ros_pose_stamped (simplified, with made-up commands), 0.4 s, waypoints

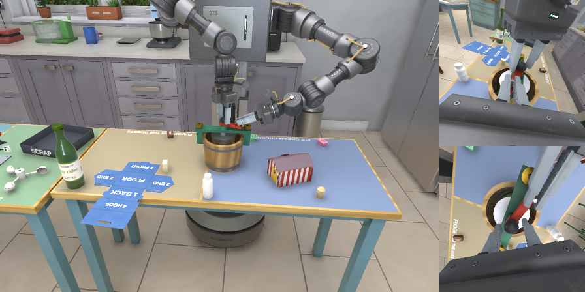R 443 21 207, 0 0 -100, 80 60 0, 42. L 455 85 206, 13 -93 -34, -99 -13 0, 8. Base. Camera 1457 125 702, -85 -10 -52, -12 99 1
right_pose: {position: {x: 0.4431, y: 0.0207, z: 0.2066}, orientation: {x: 0.445, y: 0.895, z: 0.000, w: 0.002}}
right_gripper: {position: 0.0417}
left_pose: {position: {x: 0.4550, y: 0.0849, z: 0.2062}, orientation: {x: 0.617, y: -0.539, z: 0.432, w: 0.376}}
left_gripper: {position: 0.0083}
base: {forward: 0.0000, left: 0.0000, turn_left: 0.000}

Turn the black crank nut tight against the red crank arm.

right_pose: {position: {x: 0.4425, y: 0.0207, z: 0.2065}, orientation: {x: 0.116, y: 0.993, z: 0.001, w: 0.001}}
right_gripper: {position: 0.0267}
left_pose: {position: {x: 0.4549, y: 0.0846, z: 0.2061}, orientation: {x: 0.617, y: -0.540, z: 0.432, w: 0.376}}
left_gripper: {position: 0.0091}
